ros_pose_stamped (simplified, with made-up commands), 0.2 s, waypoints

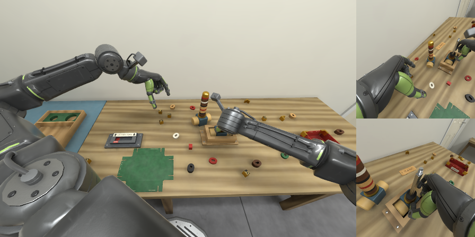R 537 92 92, 20 34 -92, 86 -51 0, 30, tips 16 16 107, 16 77 108, 6 44 74, -10 40 66, -22 40 59. L 413 343 228, 3 -39 -92, -100 -7 0, 55, tips 15 1 125, 15 -94 126, 6 -44 74, -10 -40 66, -21 -39 59. Base. Head 34 45. Camera 89 48 553, 59 39 -71, 55 -83 0
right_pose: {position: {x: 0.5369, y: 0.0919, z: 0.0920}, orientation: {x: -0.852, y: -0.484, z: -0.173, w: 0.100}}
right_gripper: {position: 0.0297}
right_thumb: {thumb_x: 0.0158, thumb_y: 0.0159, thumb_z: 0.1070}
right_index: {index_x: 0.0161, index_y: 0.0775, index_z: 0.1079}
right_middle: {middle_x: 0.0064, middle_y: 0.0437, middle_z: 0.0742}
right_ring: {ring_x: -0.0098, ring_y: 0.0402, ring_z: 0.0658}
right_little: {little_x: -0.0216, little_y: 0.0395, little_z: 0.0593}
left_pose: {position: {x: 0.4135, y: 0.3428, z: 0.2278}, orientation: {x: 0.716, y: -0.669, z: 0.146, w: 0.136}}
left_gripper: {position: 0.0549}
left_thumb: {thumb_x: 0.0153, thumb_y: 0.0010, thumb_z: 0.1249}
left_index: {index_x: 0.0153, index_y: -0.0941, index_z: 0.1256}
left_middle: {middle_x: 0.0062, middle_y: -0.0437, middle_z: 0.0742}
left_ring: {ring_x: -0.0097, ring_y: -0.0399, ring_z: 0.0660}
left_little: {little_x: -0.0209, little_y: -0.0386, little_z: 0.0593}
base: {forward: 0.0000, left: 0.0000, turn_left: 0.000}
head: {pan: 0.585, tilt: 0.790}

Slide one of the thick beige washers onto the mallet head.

right_pose: {position: {x: 0.5247, y: 0.0638, z: 0.1048}, orientation: {x: -0.850, y: -0.488, z: -0.171, w: 0.101}}
right_gripper: {position: 0.0300}
right_thumb: {thumb_x: 0.0153, thumb_y: 0.0154, thumb_z: 0.1078}
right_index: {index_x: 0.0162, index_y: 0.0781, index_z: 0.1076}
right_middle: {middle_x: 0.0064, middle_y: 0.0437, middle_z: 0.0743}
right_ring: {ring_x: -0.0099, ring_y: 0.0402, ring_z: 0.0654}
right_little: {little_x: -0.0218, little_y: 0.0397, little_z: 0.0588}
left_pose: {position: {x: 0.4361, y: 0.3528, z: 0.2114}, orientation: {x: 0.761, y: -0.618, z: 0.155, w: 0.126}}
left_gripper: {position: 0.0409}
left_thumb: {thumb_x: 0.0153, thumb_y: -0.0090, thumb_z: 0.1169}
left_index: {index_x: 0.0153, index_y: -0.0831, index_z: 0.1146}
left_middle: {middle_x: 0.0062, middle_y: -0.0437, middle_z: 0.0741}
left_ring: {ring_x: -0.0097, ring_y: -0.0400, ring_z: 0.0658}
left_little: {little_x: -0.0207, little_y: -0.0386, little_z: 0.0592}
head: {pan: 0.583, tilt: 0.790}
